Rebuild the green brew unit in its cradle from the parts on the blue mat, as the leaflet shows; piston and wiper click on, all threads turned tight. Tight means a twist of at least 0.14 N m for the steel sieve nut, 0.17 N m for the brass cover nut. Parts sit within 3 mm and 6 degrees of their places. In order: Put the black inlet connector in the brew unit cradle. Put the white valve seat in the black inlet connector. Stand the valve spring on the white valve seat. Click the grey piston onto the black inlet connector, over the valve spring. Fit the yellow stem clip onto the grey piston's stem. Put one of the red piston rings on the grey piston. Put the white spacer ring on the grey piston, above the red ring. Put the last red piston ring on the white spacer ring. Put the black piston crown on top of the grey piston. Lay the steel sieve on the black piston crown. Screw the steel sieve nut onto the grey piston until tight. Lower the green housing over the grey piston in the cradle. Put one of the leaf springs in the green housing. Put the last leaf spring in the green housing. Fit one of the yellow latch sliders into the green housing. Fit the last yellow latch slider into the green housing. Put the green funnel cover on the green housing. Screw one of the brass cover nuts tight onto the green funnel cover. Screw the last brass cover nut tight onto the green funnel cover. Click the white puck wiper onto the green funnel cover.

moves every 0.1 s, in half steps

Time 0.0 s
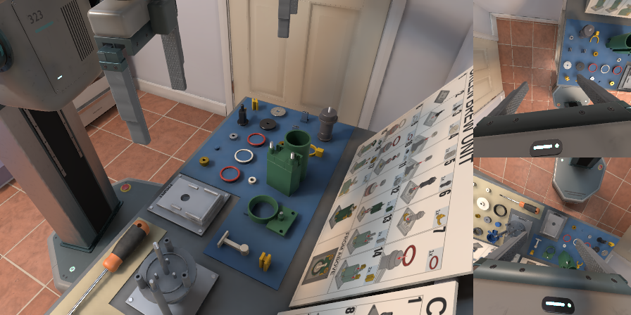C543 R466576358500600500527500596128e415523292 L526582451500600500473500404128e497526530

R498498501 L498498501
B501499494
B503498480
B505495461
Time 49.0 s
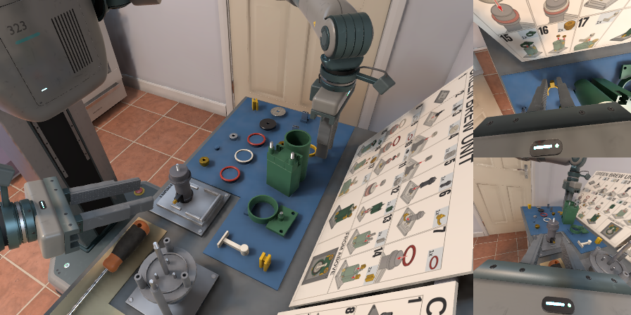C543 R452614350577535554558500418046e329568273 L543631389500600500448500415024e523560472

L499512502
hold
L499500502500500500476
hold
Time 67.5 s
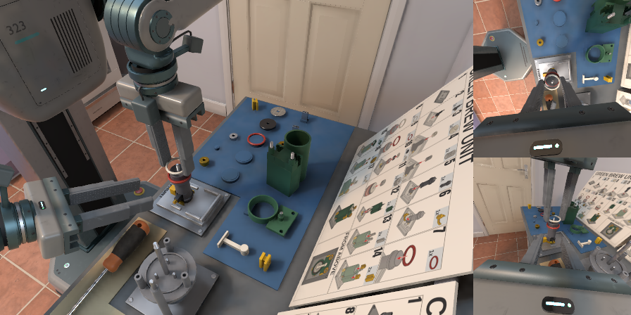C543 R452614349577535554558500418046e329568273 L466608360500600500587500451042e508533433

L499510502
L499516502
L499516502
L499516502
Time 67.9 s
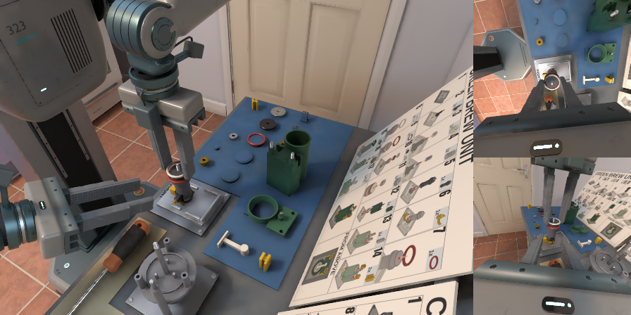C543 R452614349577535554558500418046e329568273 L466611360500600500587500451042e509534433

L499516504
hold
hold
L499502502
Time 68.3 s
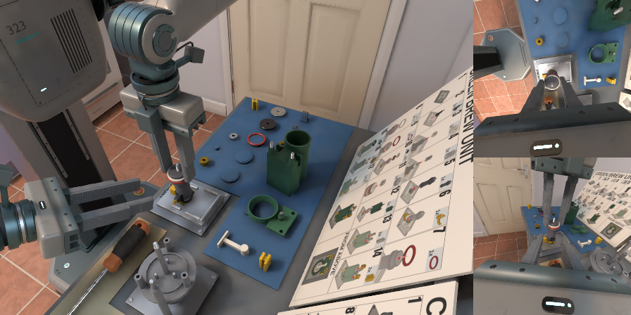C543 R452614350577535554558500418046e329568273 L466613360500600500587500451042e509536433

hold
hold
L499500502500500500511
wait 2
L499498504
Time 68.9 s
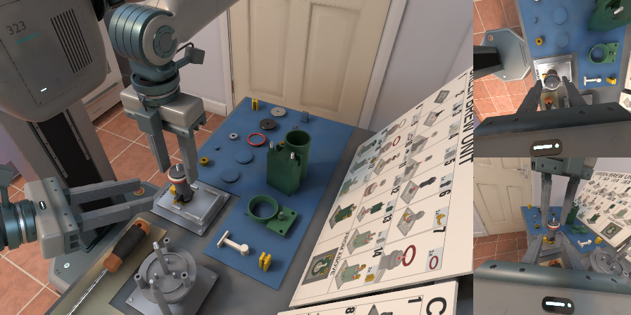C543 R452614349577535554558500418046e329568273 L466613360500600500587500451053e509536433

L499486504
L499462504
L514456518498508499500
L537472546500522500500
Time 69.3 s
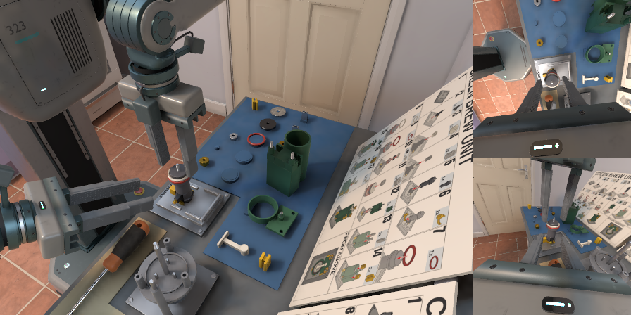C543 R452614349577534554558500418046e329568273 L467608361500600500586500449053e509534434

L562500575500538500503
L582524595500548500500
L588536603500552500500e551540616
L590542604500554500500e544542618
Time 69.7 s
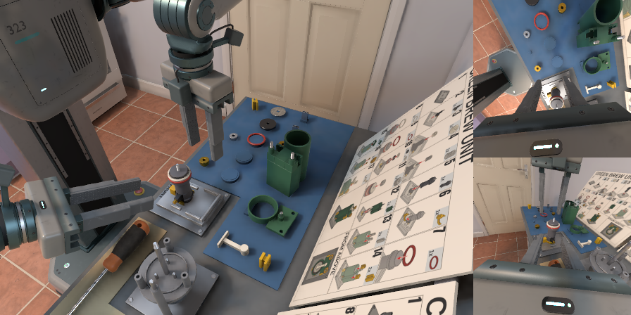C543 R452614350577535554558500418046e329568273 L480612376500600499570499428056e516538450

L590542604500554500500e537538622
L590544604500554500500
L588542603501552498500
L586542603502552499500
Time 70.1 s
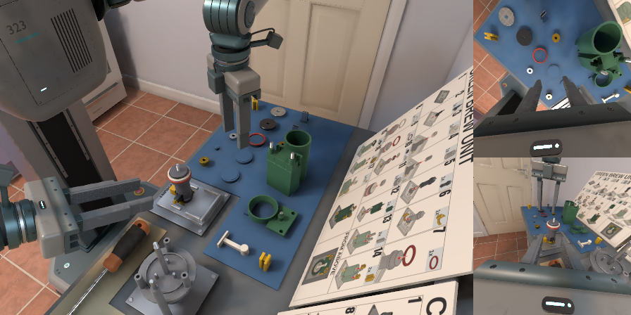C543 R452614350577535554558500418046e329568273 L495619392500600499544499410056e522544471

L575540589502546499500
L559540570502536499500
L537532546500522500500
L518520524500512500500
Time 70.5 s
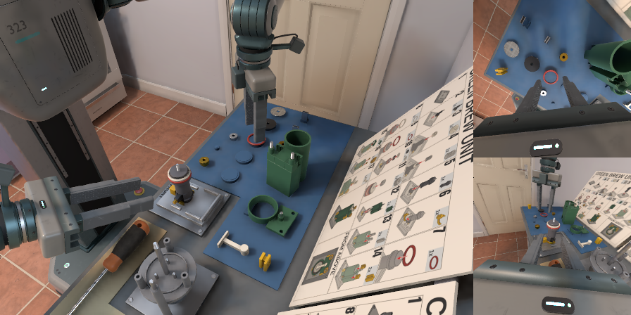C543 R452614350577535554558500418046e329568273 L505625403500600499526500403056e523550486

hold
L501500504
hold
hold
L499514502
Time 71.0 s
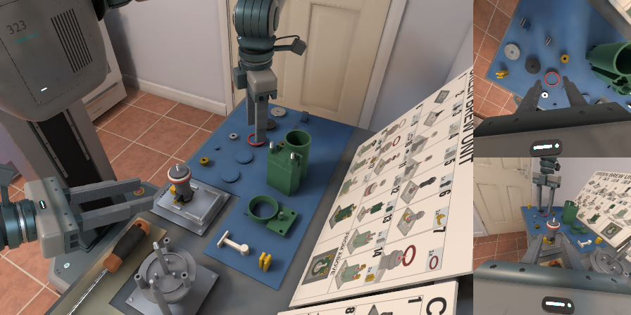C543 R452614350577535554558500418046e329568273 L505626404500600500524500403056e523551487

L499530502
L499540502e502518494
L499534502
L498522501
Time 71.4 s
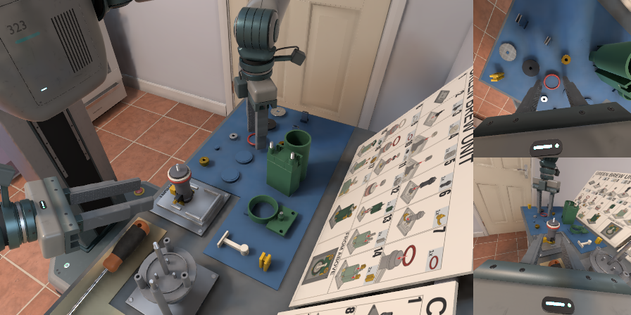C543 R452614350577535554558500418046e329568273 L505631404500600500525500403056e523553487

hold
hold
hold
L499498502500500500482
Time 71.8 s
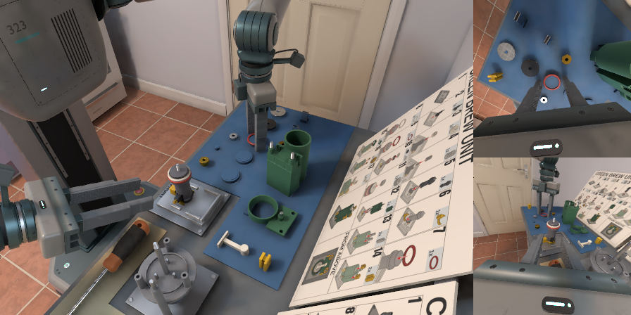C543 R452614350577535554558500418046e329568273 L505633404500600500525500403053e523554487

hold
hold
hold
L499494502
L499476502501500498490
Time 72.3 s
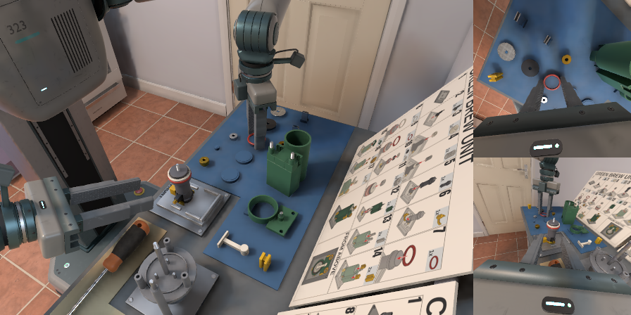C543 R452614350577535554558500418046e329568273 L505632404500600500525500403043e523554486

L498450499
L488422490
L473408476
L453416452
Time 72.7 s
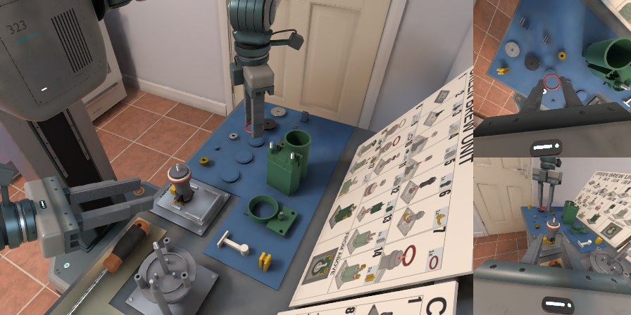C543 R452614350577535554558500418046e329568273 L503620402501600500525500403043e523548485

L434436430e491456411
L420454414e489464391
L415462408e482466383
L414466406e478472384
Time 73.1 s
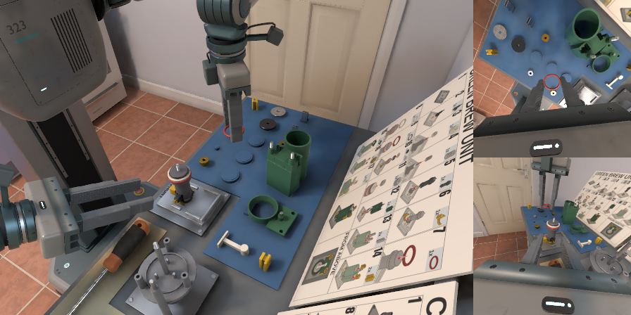C543 R452614350577535554558500418046e329568273 L490612387501600501525501403043e521541468

L413466408498500501500e472474384
L413466408
L413466408
L417470411
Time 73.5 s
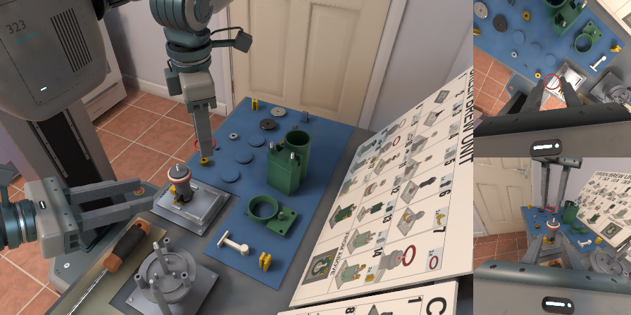C543 R452614350577535554558500418046e329568273 L478608373500600501525500403043e516537449

L421474416
L438496437
L459516460
L480522482
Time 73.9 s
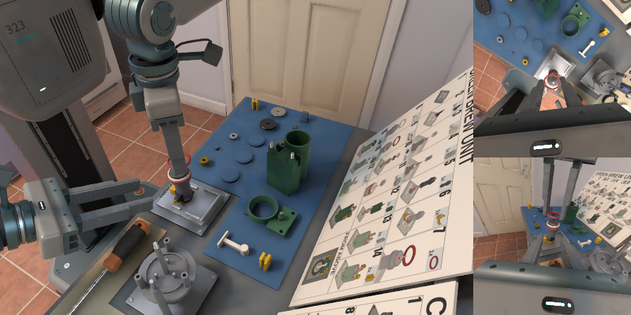C543 R452614349577534554558500418046e329568273 L467607360500600500525500403043e510535435

L493514494
hold
hold
hold
L499506502
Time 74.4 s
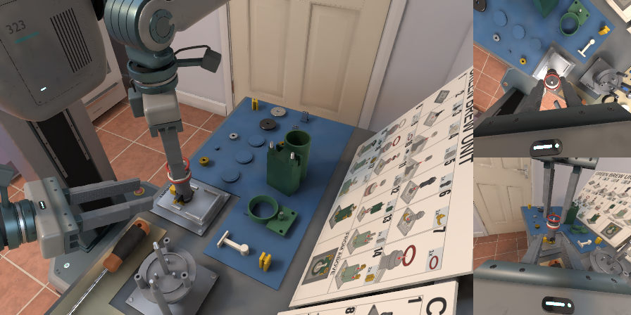C543 R452614350577535554558500418046e329568273 L466608360500600500525500403043e509537433

L499514502
L498520501
L497520503
L497514503
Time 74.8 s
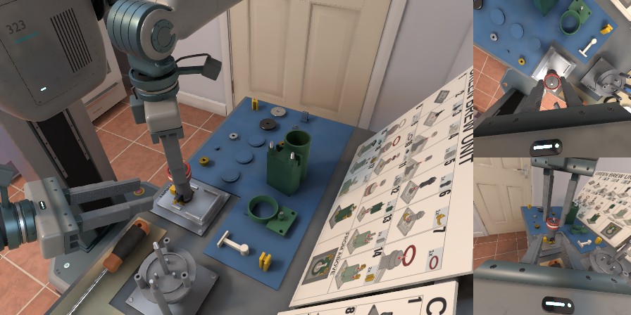C543 R452614349577535554558500418046e329568273 L466611360500600500525500403043e510538433

hold
hold
hold
L499500502500500500510
hold
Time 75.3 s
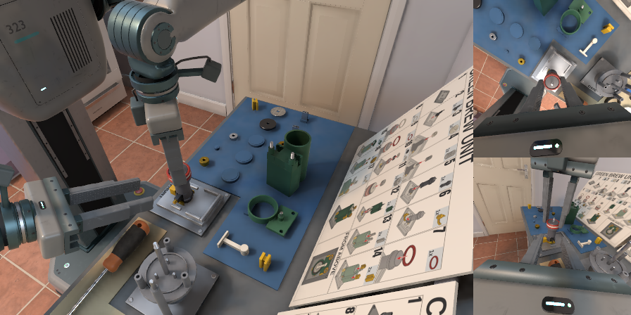C543 R452614349577535554558500418046e329568273 L466612360500600500525500403046e510539433

hold
hold
L499494504
L499474504
L504456507e497470510
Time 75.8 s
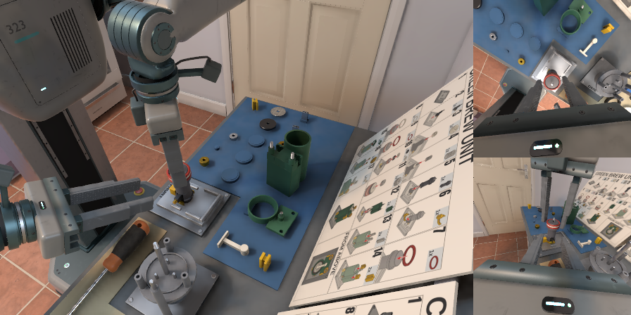C543 R452614349577535554558500418046e329568273 L466611360500600500525500403053e510539433

L523458529
L545478556
L564504582
L575518595
